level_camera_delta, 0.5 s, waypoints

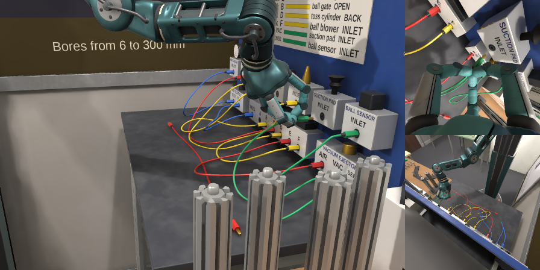R 197 227 738, 60 79 10, 53 -31 -79, 0, tips 0 -9 137, 7 4 135, -7 4 138. Base. Camera 375, 0 34 94, 100 -1 0

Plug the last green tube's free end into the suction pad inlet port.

R504500502499499500504t500515488i485491486m520488481 B500500500
